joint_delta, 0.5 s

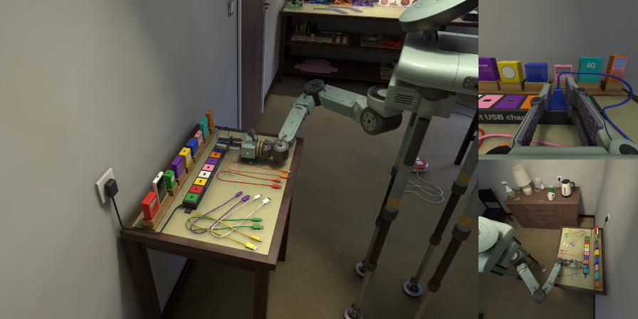R joints 39 86 -114 125 -20 -79 -74, 800 186 59, 98 19 -3, 19 -98 1, 25. Torso joints 605. Base. Camera 200 1275 872, 35 -73 -58, -90 -43 0

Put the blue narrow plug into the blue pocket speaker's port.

R546561567628651474442535 T501 B500500500
